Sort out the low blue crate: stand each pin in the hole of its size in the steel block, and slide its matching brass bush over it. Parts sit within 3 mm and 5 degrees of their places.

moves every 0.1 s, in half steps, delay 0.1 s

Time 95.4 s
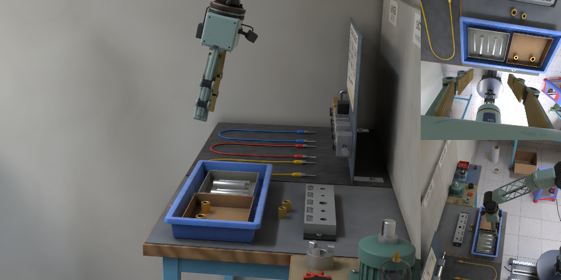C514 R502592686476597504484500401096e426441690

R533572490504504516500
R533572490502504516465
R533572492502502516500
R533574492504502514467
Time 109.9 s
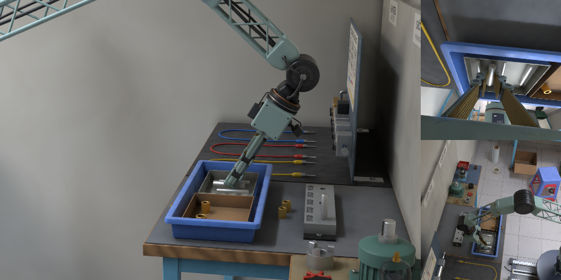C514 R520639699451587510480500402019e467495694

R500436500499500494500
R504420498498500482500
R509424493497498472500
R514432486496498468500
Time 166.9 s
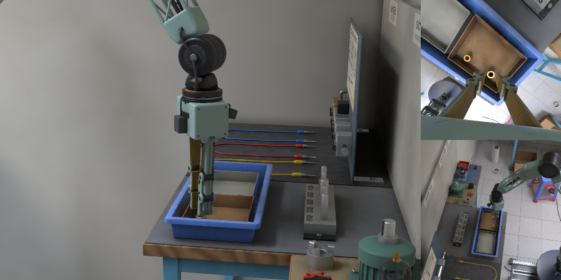C514 R499632631500600500537500407034e432454656

R500524500
R500522500
R500512500
hold
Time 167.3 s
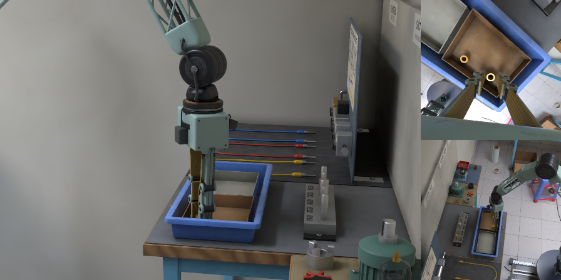C514 R499638631500600500537500407034e435457655

hold
R500500500500500500466
hold
hold
hold
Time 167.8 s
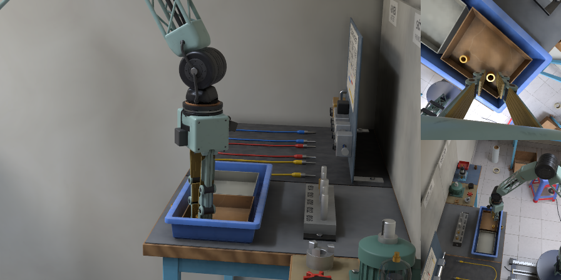C514 R499639630500600500537500407032e435458655

hold
hold
hold
hold
R510474499
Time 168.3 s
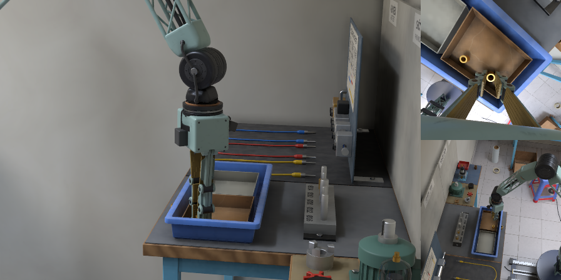C514 R499639630500600500537500407024e435458655

R526450499
R556448499500496502500
R588464495500494502500
R602470495500494502500
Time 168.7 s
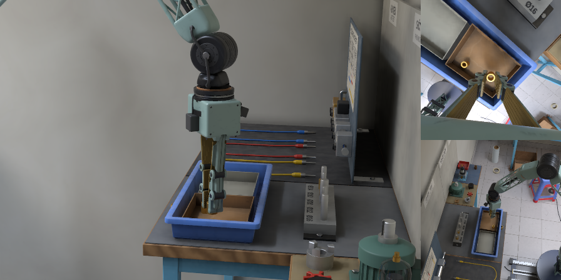C514 R508629630499600500538500408024e434456657

R602468495500494500500
R602468495500494496500
R602470495500494496500
R602468495500494496500
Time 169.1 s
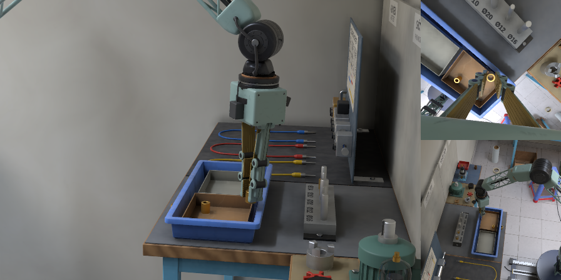C514 R530622630497600501542502409024e442465658

R602470495500494496500
R602470495499494494500
R602470495499494494500
R602470495497494492500
